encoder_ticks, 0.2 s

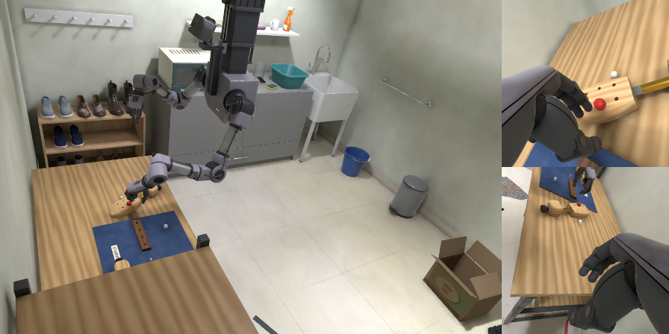R joints 10 38 131 69 -95 -21, 420 -270 222, 0 0 -100, 50 86 0, 46, tips 15 16 124, 23 78 125, 5 78 125, -11 41 66, -27 38 60. L joints 22 16 94 40 -86 -36, 561 297 101, 0 0 -100, -74 67 0, 37, tips 15 -21 124, 23 -73 126, 5 -73 126, -12 -42 61, -27 -39 55. Torso joints 507. Base. Camera 877 1581 1200, -49 -69 -54, -86 47 18
2156,2484,3544,2831,963,1808,46,15,16,124,23,78,125,5,78,125,-11,41,66,-27,38,60,2295,2232,3114,2506,1067,1633,37,15,-21,124,23,-73,126,5,-73,126,-12,-42,61,-27,-39,55,507,0,0,2048

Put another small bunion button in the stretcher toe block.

2157,2483,3544,2830,962,1808,46,15,16,124,23,77,125,5,78,125,-12,40,66,-27,38,60,2213,2343,3181,2583,1121,1700,38,15,-21,124,23,-73,126,5,-73,126,-12,-41,65,-27,-38,59,507,0,0,2048
